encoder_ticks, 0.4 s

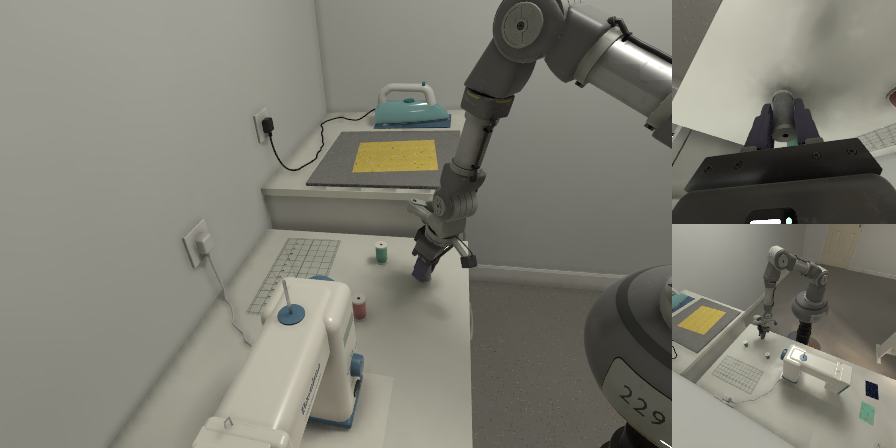R joints 80 57 3 111 18 -7 -20, 141 -491 801, 7 -31 -95, 97 22 0, 30. Torso joints 180. Camera 642 80 1417, -38 -76 -53, -86 50 -10
2958,2695,2084,3315,2253,1965,1822,30,180

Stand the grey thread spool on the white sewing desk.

2963,2729,2090,3297,2247,1948,1823,20,180
